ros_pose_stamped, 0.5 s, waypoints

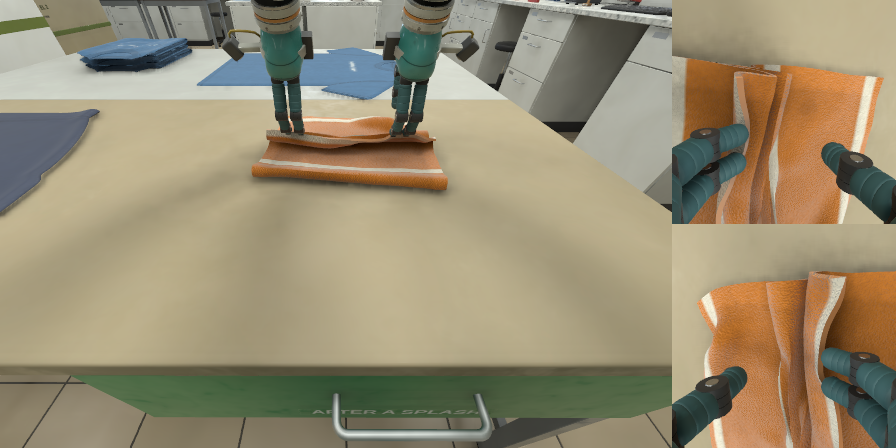R 673 -114 260, 35 0 -94, -94 -1 -35, 53, tips 0 -35 145, 12 34 146, -12 35 147. L 679 74 261, 36 0 -93, 93 0 36, 53, tips 0 36 145, 12 -33 147, -12 -35 147. Base. Head 0 43. Camera 191 0 438, 73 0 -68, 0 -100 0
right_pose: {position: {x: 0.6726, y: -0.1139, z: 0.2602}, orientation: {x: -0.698, y: 0.694, z: -0.125, w: 0.127}}
right_gripper: {position: 0.0526}
right_thumb: {thumb_x: 0.0000, thumb_y: -0.0352, thumb_z: 0.1452}
right_index: {index_x: 0.0115, index_y: 0.0344, index_z: 0.1465}
right_middle: {middle_x: -0.0115, middle_y: 0.0347, middle_z: 0.1465}
left_pose: {position: {x: 0.6785, y: 0.0743, z: 0.2608}, orientation: {x: 0.694, y: 0.697, z: 0.128, w: 0.129}}
left_gripper: {position: 0.0527}
left_thumb: {thumb_x: 0.0000, thumb_y: 0.0357, thumb_z: 0.1454}
left_index: {index_x: 0.0115, index_y: -0.0332, index_z: 0.1465}
left_middle: {middle_x: -0.0115, middle_y: -0.0350, middle_z: 0.1467}
base: {forward: 0.0000, left: 0.0000, turn_left: 0.000}
head: {pan: -0.001, tilt: 0.749}

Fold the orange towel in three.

right_pose: {position: {x: 0.6560, y: -0.1175, z: 0.2603}, orientation: {x: -0.693, y: 0.688, z: -0.153, w: 0.150}}
right_gripper: {position: 0.0321}
right_thumb: {thumb_x: 0.0000, thumb_y: -0.0202, thumb_z: 0.1430}
right_index: {index_x: 0.0115, index_y: 0.0222, index_z: 0.1453}
right_middle: {middle_x: -0.0115, middle_y: 0.0236, middle_z: 0.1453}
left_pose: {position: {x: 0.6588, y: 0.0769, z: 0.2616}, orientation: {x: 0.689, y: 0.692, z: 0.154, w: 0.155}}
left_gripper: {position: 0.0328}
left_thumb: {thumb_x: 0.0000, thumb_y: 0.0216, thumb_z: 0.1434}
left_index: {index_x: 0.0115, index_y: -0.0215, index_z: 0.1455}
left_middle: {middle_x: -0.0115, middle_y: -0.0231, middle_z: 0.1458}
base: {forward: 0.0000, left: 0.0001, turn_left: 0.000}
